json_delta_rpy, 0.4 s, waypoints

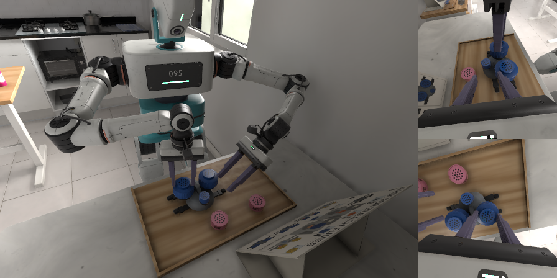R 401 -39 103, 0 0 -100, -22 -98 0, 55. L 441 104 100, 10 -71 -70, -99 -14 0, 60. Base. Camera 898 -150 673, -74 29 -60, 33 94 5

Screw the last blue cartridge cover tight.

{"right": {"position": {"x": 0.0, "y": -0.7, "z": 0.1}, "rotation": {"roll": 0.0, "pitch": 0.0, "yaw": 54.3}}, "left": {"position": {"x": -0.1, "y": 0.0, "z": 0.0}}, "base": {"forward": 0.1, "left": 0.1, "turn_left": 0.0}}
